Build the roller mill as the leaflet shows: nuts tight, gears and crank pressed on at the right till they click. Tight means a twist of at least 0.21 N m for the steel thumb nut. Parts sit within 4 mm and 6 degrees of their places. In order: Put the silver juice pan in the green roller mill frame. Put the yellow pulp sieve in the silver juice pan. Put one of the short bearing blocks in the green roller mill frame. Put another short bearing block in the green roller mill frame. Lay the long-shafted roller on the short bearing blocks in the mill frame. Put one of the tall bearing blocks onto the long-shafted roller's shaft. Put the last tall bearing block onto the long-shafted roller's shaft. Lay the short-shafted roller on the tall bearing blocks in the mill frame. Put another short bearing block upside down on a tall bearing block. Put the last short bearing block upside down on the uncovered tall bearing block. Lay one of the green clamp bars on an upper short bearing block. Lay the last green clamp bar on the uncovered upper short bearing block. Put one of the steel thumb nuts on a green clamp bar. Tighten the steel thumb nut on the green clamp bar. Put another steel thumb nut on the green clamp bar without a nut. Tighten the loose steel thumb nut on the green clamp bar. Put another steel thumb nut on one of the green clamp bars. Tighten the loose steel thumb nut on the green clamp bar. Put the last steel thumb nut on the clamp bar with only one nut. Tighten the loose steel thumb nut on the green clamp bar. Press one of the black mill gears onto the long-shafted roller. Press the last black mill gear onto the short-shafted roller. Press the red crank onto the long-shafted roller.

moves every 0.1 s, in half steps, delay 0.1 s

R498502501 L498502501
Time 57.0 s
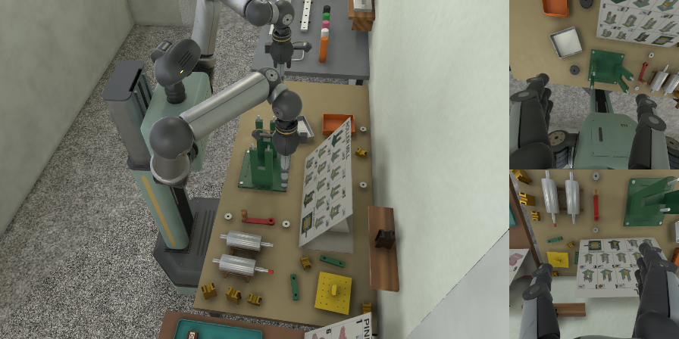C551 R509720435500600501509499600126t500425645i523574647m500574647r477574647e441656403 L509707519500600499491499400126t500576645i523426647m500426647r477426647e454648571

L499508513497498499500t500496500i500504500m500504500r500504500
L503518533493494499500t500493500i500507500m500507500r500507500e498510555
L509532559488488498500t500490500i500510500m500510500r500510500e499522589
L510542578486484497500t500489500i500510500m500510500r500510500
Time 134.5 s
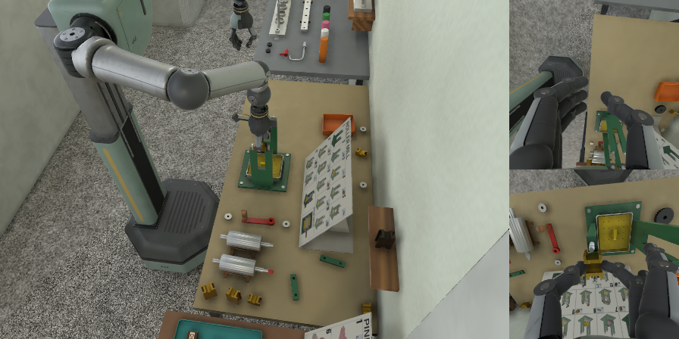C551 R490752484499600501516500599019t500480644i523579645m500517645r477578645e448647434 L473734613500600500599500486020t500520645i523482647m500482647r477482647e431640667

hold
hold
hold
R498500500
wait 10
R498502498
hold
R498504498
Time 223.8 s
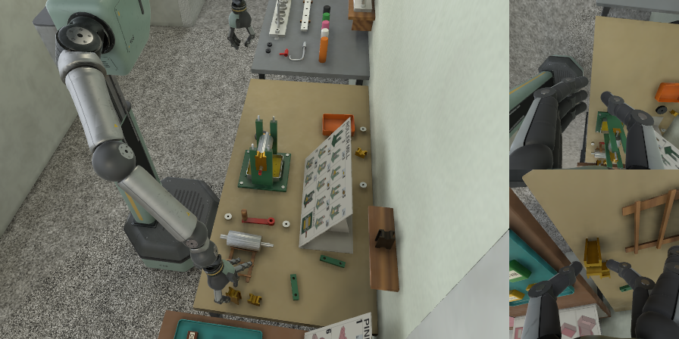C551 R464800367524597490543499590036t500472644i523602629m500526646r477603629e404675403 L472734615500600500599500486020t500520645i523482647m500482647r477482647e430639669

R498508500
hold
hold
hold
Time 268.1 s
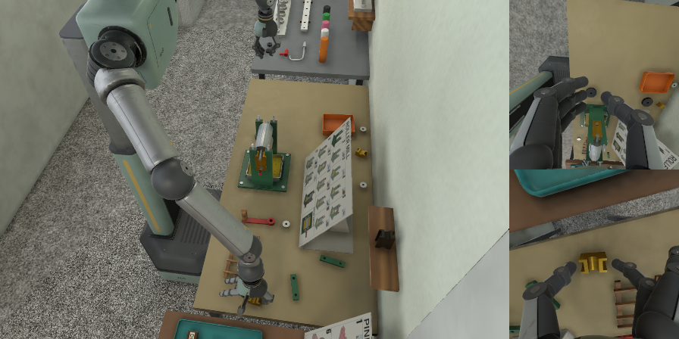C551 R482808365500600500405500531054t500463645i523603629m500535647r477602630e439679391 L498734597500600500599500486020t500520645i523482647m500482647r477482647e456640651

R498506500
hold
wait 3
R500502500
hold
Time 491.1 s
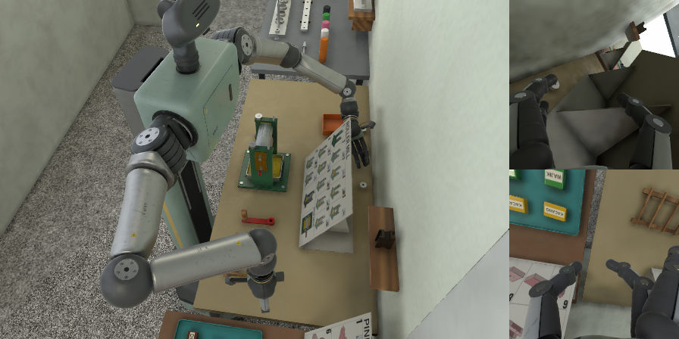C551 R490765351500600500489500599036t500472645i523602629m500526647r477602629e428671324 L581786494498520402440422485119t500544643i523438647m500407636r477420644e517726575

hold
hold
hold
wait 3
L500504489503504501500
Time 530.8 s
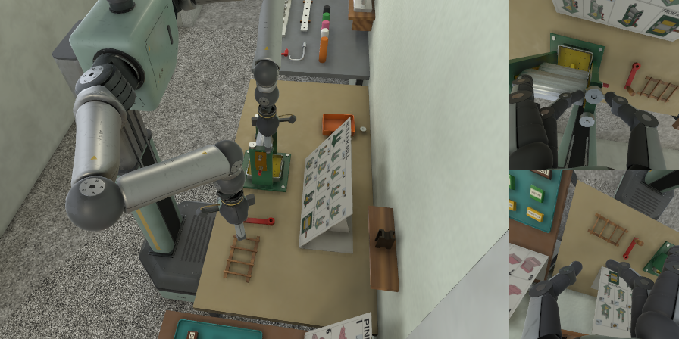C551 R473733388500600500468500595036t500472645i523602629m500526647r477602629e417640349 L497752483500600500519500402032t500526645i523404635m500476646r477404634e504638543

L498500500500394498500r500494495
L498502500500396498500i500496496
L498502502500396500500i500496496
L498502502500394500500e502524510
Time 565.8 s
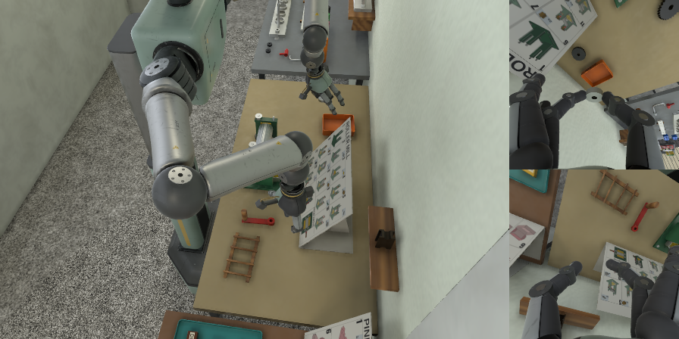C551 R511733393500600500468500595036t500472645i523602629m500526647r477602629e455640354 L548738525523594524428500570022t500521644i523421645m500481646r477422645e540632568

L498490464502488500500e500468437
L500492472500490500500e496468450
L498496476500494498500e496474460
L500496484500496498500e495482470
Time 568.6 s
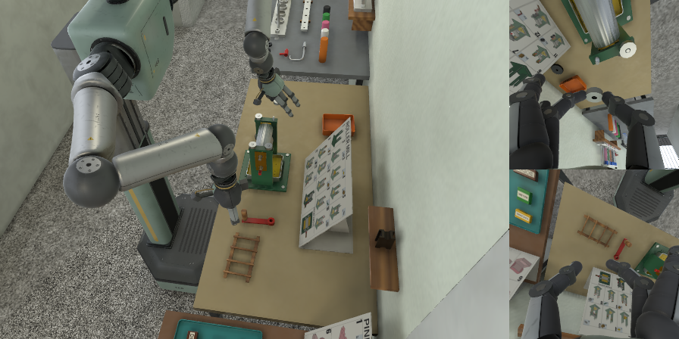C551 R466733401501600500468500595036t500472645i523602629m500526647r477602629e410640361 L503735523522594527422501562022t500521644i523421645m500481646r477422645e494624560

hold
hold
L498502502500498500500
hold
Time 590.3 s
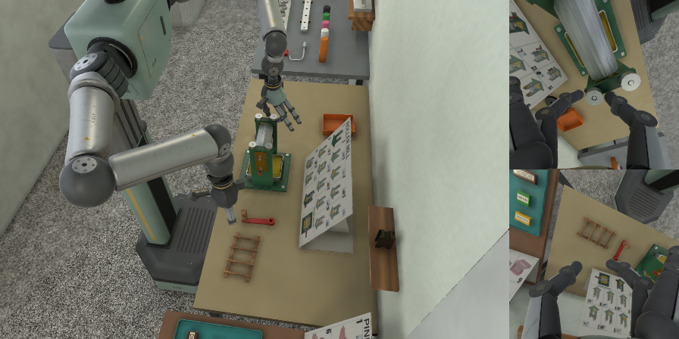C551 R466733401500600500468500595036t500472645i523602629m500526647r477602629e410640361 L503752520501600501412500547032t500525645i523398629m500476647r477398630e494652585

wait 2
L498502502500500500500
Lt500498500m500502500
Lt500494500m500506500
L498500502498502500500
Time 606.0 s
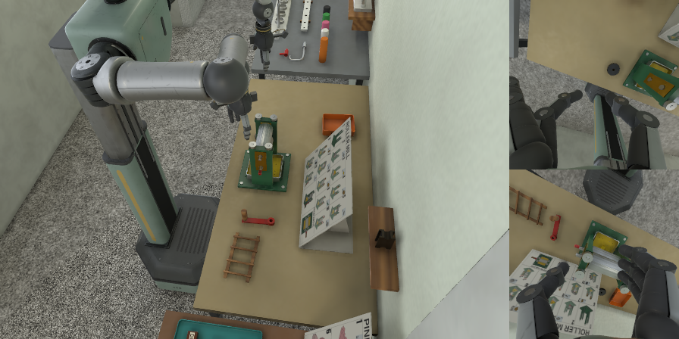C551 R475732494500600500466500594074t500453645i523544646m500544647r477544646e476631428 L495734580500600500517500402035t500527645i523397629m500475647r477399631e457635635

R509500608e512482614 L496500515
R508500592500498500500e503480597 L496500513
R505500574e500494575 L496500513
R503500558e498502555
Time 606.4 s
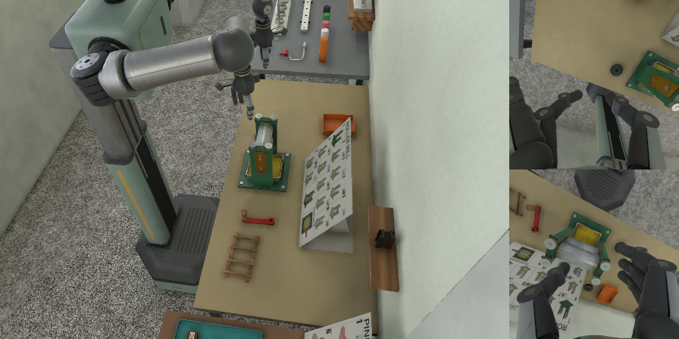C551 R477731515500600499464501593075t500453645i523545646m500545647r477545646e477629449 L495734584500600500518500402035t500527645i523397629m500475647r477399631e454636637

R503500548
R502500538 L497500496
R500502528
R499502522
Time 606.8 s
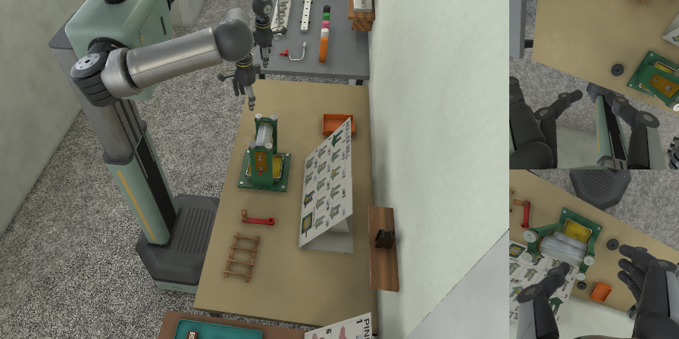C551 R478731524500600499465501593075t500453645i523545646m500545647r477545646e476630458 L495734584500600500517500402035t500527645i523397629m500475647r477399631e454637637

R501502518
R500502514
R498502512
hold
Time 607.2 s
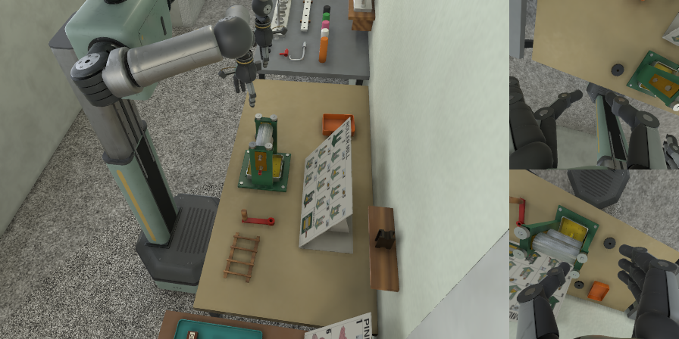C551 R479732528500600499464500593075t500453645i523545646m500545647r477545646e476630462 L495734584500600500518500402035t500527645i523397629m500475647r477399631e454637637

R498500500
hold
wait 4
R497502496 L497500496
hold
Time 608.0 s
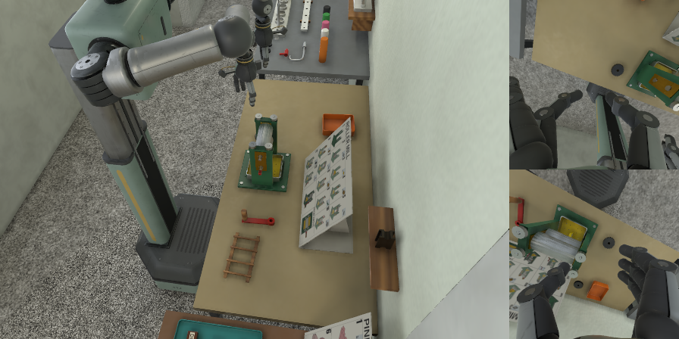C551 R479731528500600500464500593075t500453645i523545646m500545647r477545646e476630462 L495734584500600500518500402035t500527645i523397629m500475647r477399631e454637637

L497500496
hold
hold
B502503500
B506513500
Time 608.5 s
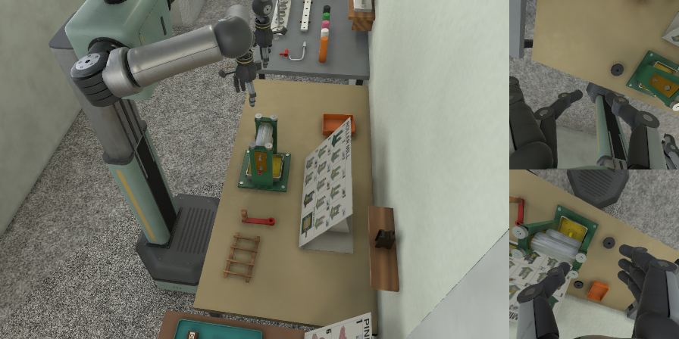C551 R479732528500600500464500593075t500453645i523545646m500545647r477545646e476630462 L495734583500600500517500402035t500527645i523397629m500475647r477399631e454636637

B511527500
B516538500
B519542500
B518541500
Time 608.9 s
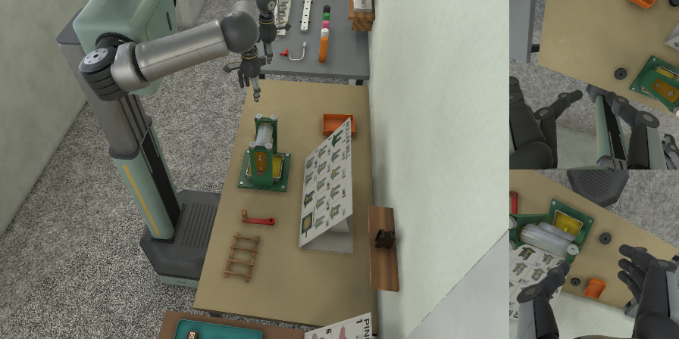C551 R486731539500600500464500593075t500453645i523545646m500545647r477545646e485630475 L502734594500600500517500402035t500527645i523397629m500475647r477399631e463636650

L495500495 B515534500
B509520500
hold
hold
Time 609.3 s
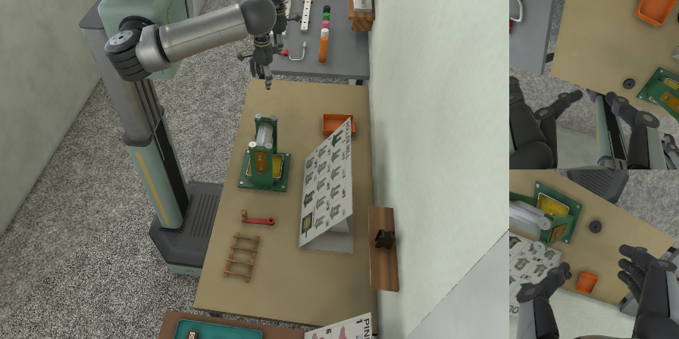C551 R494732552500600499464501593075t500453645i523545646m500545647r477545646e491630484 L510735607499600499518500402035t500527645i523397629m500475647r477399631e469636660

hold
hold
hold
hold
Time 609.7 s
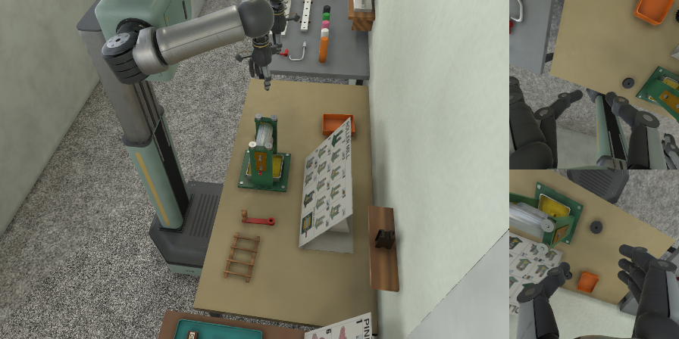C551 R493731550500600500464500593075t500453645i523545646m500545647r477545646e490630484 L509734605500600500518500402035t500527645i523397629m500475647r477399631e468636659

hold
hold
hold
R498500498
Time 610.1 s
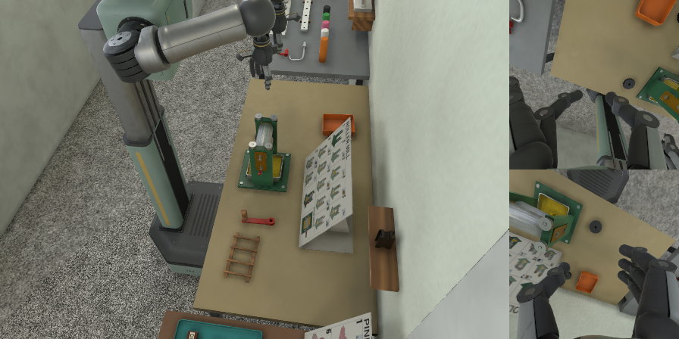C551 R493731550500600500464500593075t500453645i523545646m500545647r477545646e490630484 L509734606500600500518500402035t500527645i523397629m500475647r477399631e469636660

R498508500
R498530498
R497556496
R497580496
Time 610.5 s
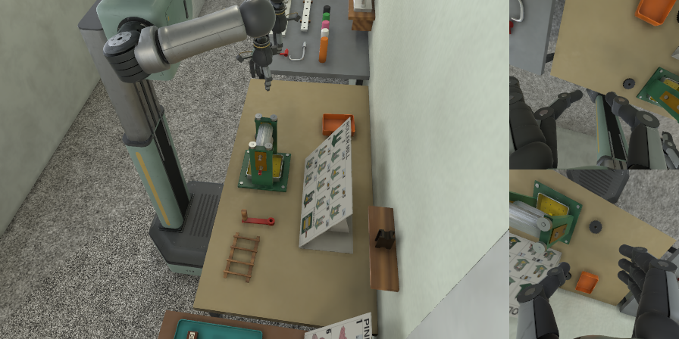C551 R493736551500600500464500593075t500453645i523545646m500545647r477545646e491634485 L509734606500600500518500402035t500527645i523397629m500475647r477399631e469636660

R498596498
R498608498
R498610498e498588510
R496612499e492614499
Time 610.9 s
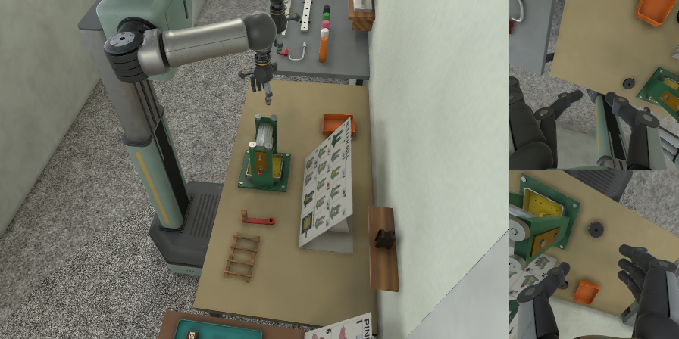C551 R493757550499600499464501593075t500453645i523545646m500545647r477545646e491651488 L509734606500600500518500402035t500527645i523397629m500475647r477399631e469636660

R496612499502502498500e484630488
R497606496e476620490
R497596496e471598496
R496578499e474570502
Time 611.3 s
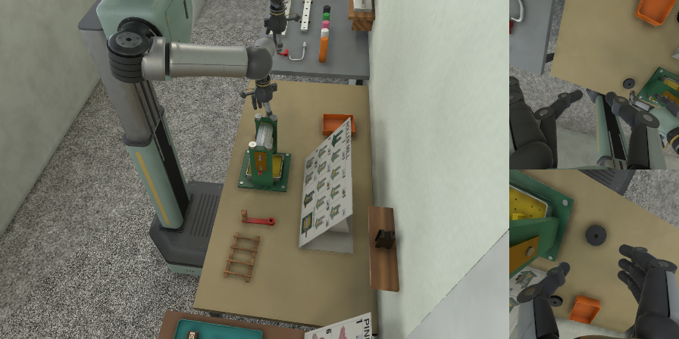C551 R493781550500600500466500594075t500453645i523545646m500545647r477545646e486676487 L509734606500600500518500402035t500527645i523397629m500475647r477399631e468636660

R496566499
R498552500
R500542500e483530505
R500534498e484532500
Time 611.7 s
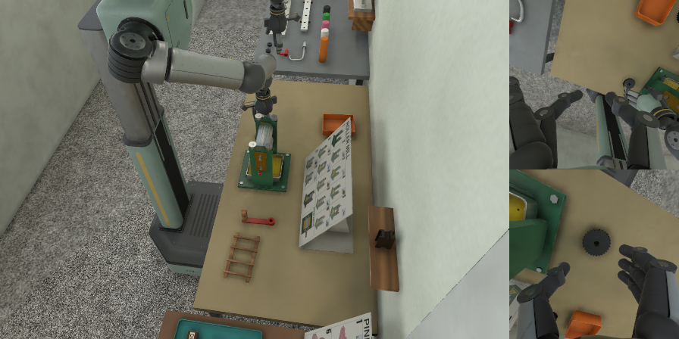C551 R493794550500600500465500594075t500453645i523545646m500545647r477545646e482685489 L509734606500600500518500402035t500527645i523397629m500475647r477399631e468637660

R497526496e488524500
R498522498
R498516500
R498516498
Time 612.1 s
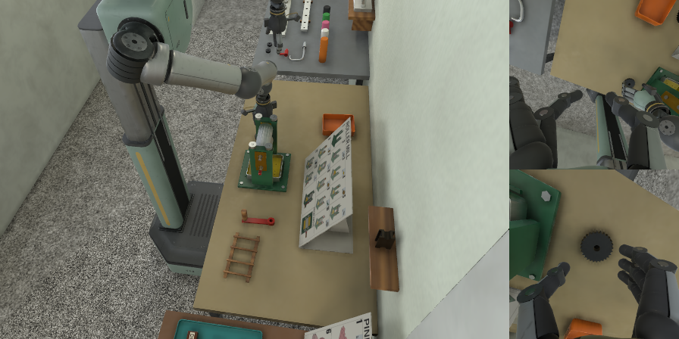C551 R493800550500600500466500594075t500453645i523545646m500545647r477545646e480689490 L509734606500600500518500402035t500527645i523397629m500475647r477399631e468637660

R498514498e492514499
hold
hold
hold
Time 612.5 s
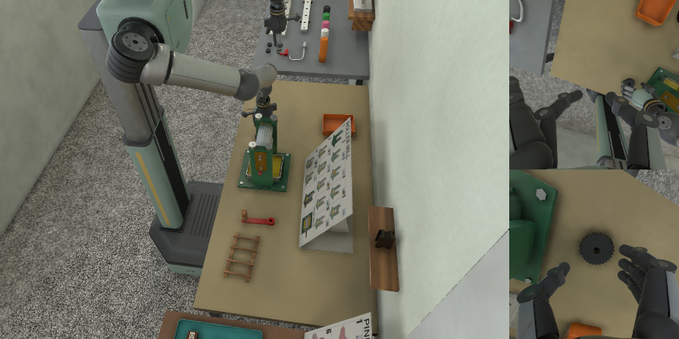C551 R493802550500600500466500594075t500453645i523545646m500545647r477545646e478691490 L509734606500600500518500402035t500527645i523397629m500475647r477399631e468637660

hold
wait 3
R490510500
R480520503
R480526503e484522502
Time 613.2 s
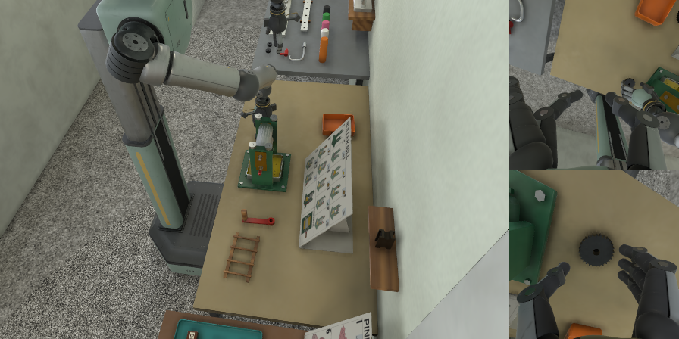C551 R491804550500600500466500594075t500453645i523545646m500545647r477545646e477692491 L509734606500600500518500402035t500527645i523397629m500475647r477399631e468637660

R488526500e480526501
R494528499e483522505
R498526498
R498518498
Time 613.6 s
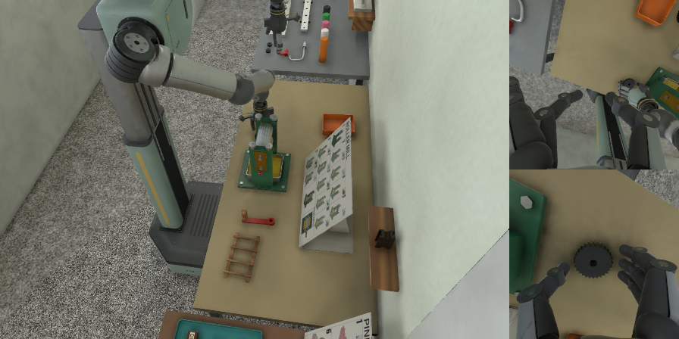C551 R490810551500600500466500594075t500453645i523545646m500545647r477545646e474697492 L509734606500600500518500402035t500527645i523397629m500475647r477399631e469637660

hold
hold
hold
Rt500503500i500496500m500496500r500496500
Rt500507500i500493500m500493500r500493500
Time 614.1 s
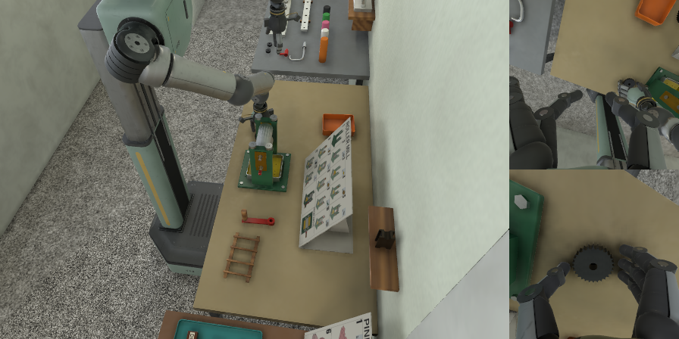C551 R490810551500600500466500594074t500453645i523545646m500545647r477545646e474697492 L509734606500600500518500402035t500527645i523397629m500475647r477399631e469637660

Rt500510500i500490500m500490500r500490500
Rt500512500i500489500m500489500r500489500
Rt500512500i500488500m500488500r500488500
Rt500502500i500500501m500499500r500500501
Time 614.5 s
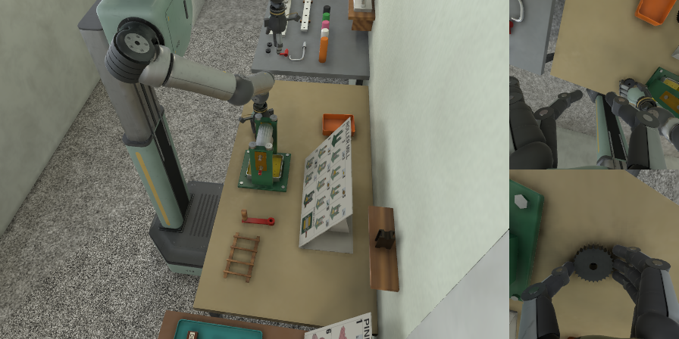C551 R490810550500600500466500594056t500462645i523533646m500535647r477533646e474697492 L509734606500600500518500402035t500527645i523397629m500475647r477399631e469637660

Rt500512498i500498500m500494499r500498500
Rt500523494i500493498m500488497r500493498
Rt500529491i500488497m500484497r500488497
Rt500526492m500481496r500489497
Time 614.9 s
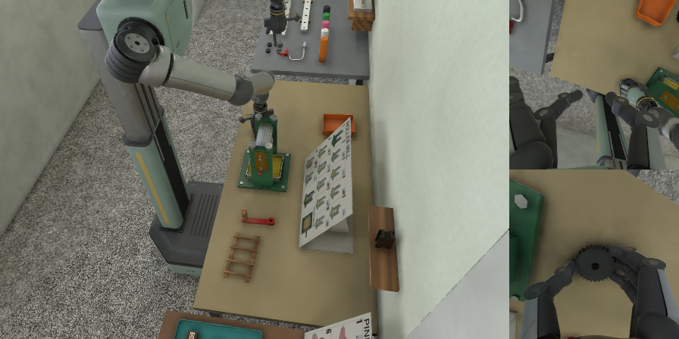C551 R490810551500600500466500594054t500466644i523530646m500537647r477530646e474697492 L509734606500600500518500402035t500527645i523397629m500475647r477399631e469637660

Rt500529491i500486497m500474495r500485497
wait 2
R498474498
R498446498
R500420498
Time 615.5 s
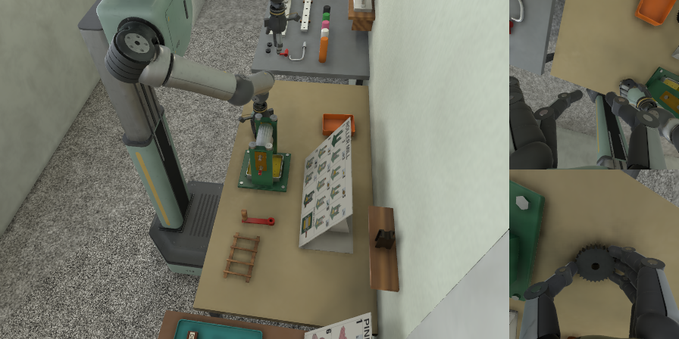C551 R490806551500600500466500594053t500466644i523529646m500537647r477529646e476695489 L509734606500600500518500402035t500527645i523397629m500475647r477399631e468637660

R498400498500500502500
R498384500
R498382500e538430484
R500378498500500500500e546400495
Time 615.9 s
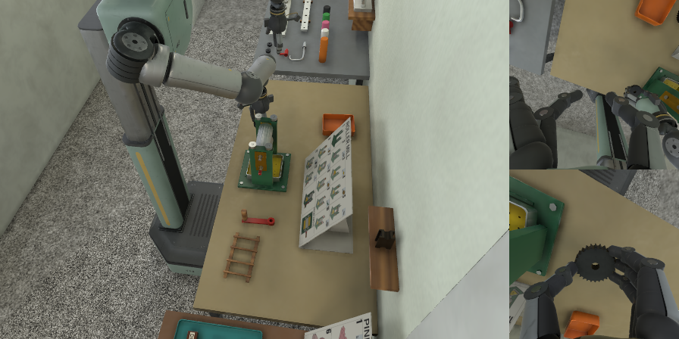C551 R490784551500600500466499594053t500466644i523529646m500537647r477529646e484684483 L509734606500600500518500402035t500527645i523397629m500475647r477399631e468636660

R499378496502502500500e546378495
R497380492512512500500e539382468
R496382484522524501500e529406425
R494386464531532501500e514444382
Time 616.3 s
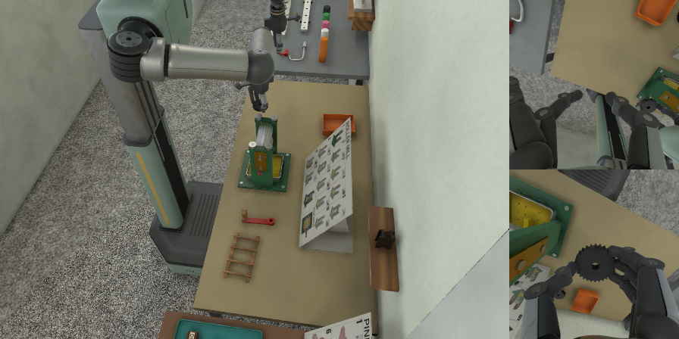C551 R490758550501600506471494596053t500466644i523529646m500537647r477529646e492660475 L509734606500600500518500402035t500527645i523397629m500475647r477399631e469636660

R494392446535534501500e499466352
R492414424535534503500e478488333
R492436408535532507500e451510317
R492460396536530509500e420530312
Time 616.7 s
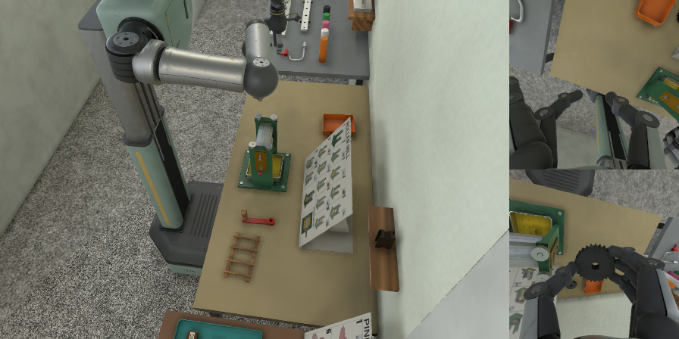C551 R489736538505595531496470595053t500466644i523529646m500537647r477529646e487657439 L509734606500600500518500402035t500527645i523397629m500475647r477399631e469636660

R491480390534528509500
R491492390532526509500
R491500392532526511500
R493502390534526513500
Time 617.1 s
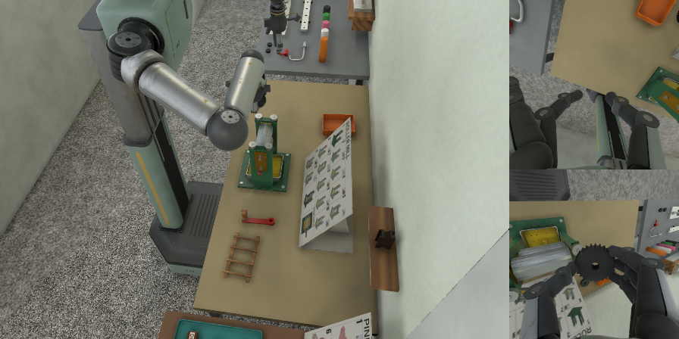C551 R488731514508585552518447583053t500466645i523528646m500536647r477529646e460664402 L509734606500600500518500402035t500527645i523397629m500475647r477399631e468636660

R494504382537526515500
R491504378537526516500
R491506376537524518500
R493510376538524520500
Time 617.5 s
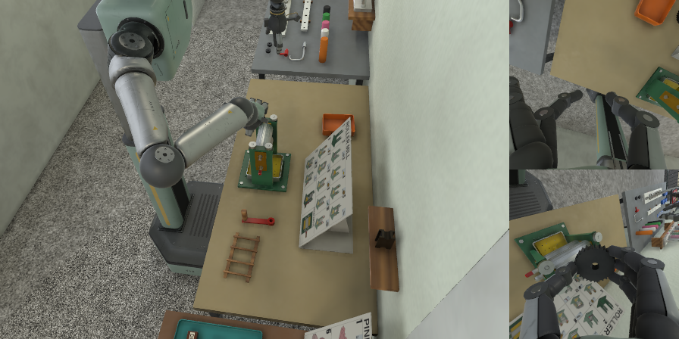C551 R486732489511569571539431561053t500466645i523528646m500536647r477529646e424661385 L509734605500600500518500402035t500527645i523397629m500475647r477399631e468636660

R493518380538522520500
R494534382540520522500
R494556394540516524500
R492580412540514526500e519532507
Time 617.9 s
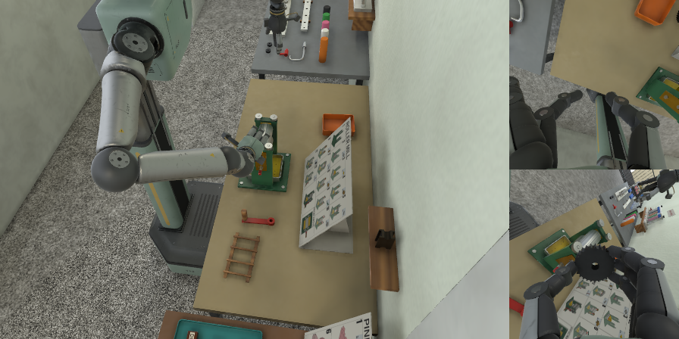C551 R485736463515548587558425531053t500466645i523528646m500536647r477529646e412660383 L509734606500600500518500402035t500527645i523397629m500475647r477399631e469636660

R493600442539514526500
R497614466539512526500
R495620491539508526500
R497614507536506525500
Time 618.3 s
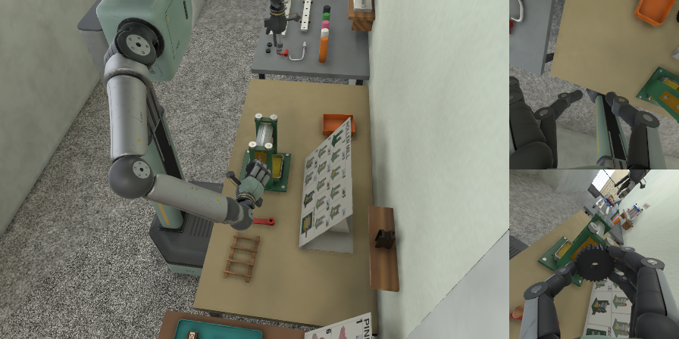C551 R485758451516523596574433504053t500466645i523528646m500536647r477529646e422678389 L509734605500600500518500402035t500527645i523397629m500475647r477399631e468637660

R498600514530504522500
R499580520525504518500
R502558526521502515500
R503540530514502510500
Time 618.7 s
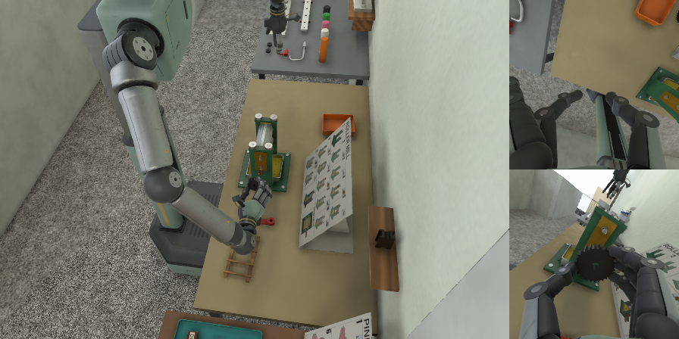C551 R484778453516504599584446488053t500466645i523528646m500536647r477529646e430701404 L509734605500600500518500402035t500527645i523397629m500475647r477399631e468637660

R505520532507502505500
R505510530
R502504524
R501500520
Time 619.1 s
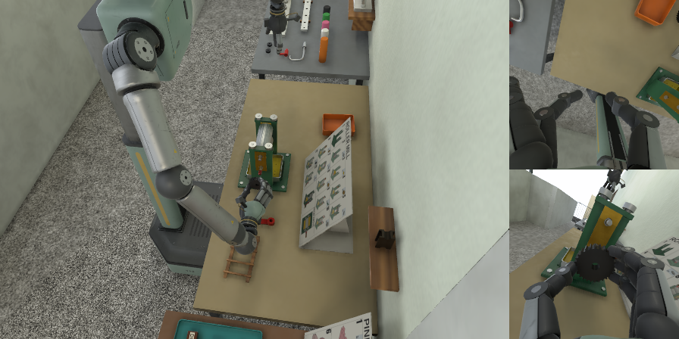C551 R486782459517500599585450485053t500466645i523528646m500536647r477529646e431705409 L509734606500600500518500402035t500527645i523397629m500475647r477399631e468637660

R502500516
R502500514
hold
hold
